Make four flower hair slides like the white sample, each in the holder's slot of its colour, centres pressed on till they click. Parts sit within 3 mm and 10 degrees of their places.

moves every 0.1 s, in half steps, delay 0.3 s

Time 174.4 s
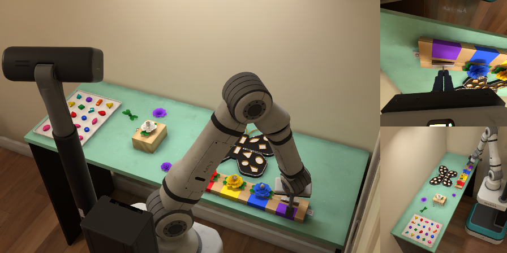C541 R566802506509587549402500518003e522668466

R502506496
R504506496
R503504494
R501504494
R500506498
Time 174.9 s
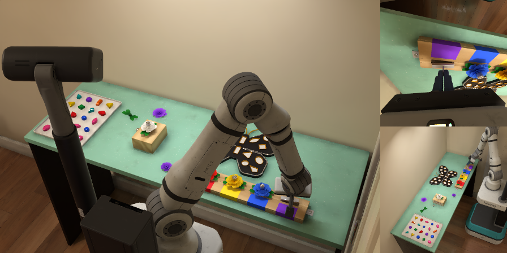C541 R566802506509586550402500518003e523668466

R498506500498502500500
R498504500498504500500
hold
R496506502500496500500
R496506502500492502500
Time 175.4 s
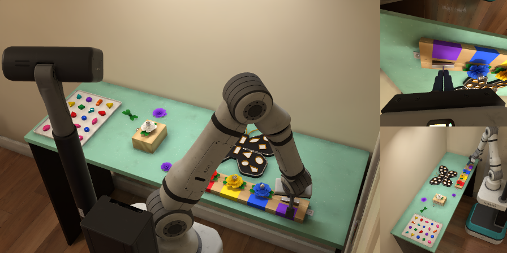C541 R566802506510587549402500519003e523668465

R496506500
R498506502498502502500
R498506502498506500500
R498504502498506500500
R498506502500500500500
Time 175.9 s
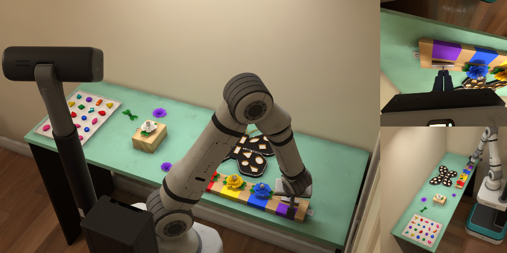C541 R566802506508586550401500517002e523668465

R498506502500494502500
R498506502500492502500
R498506504500498500500
R500504502500506500500
R500506502500508502500
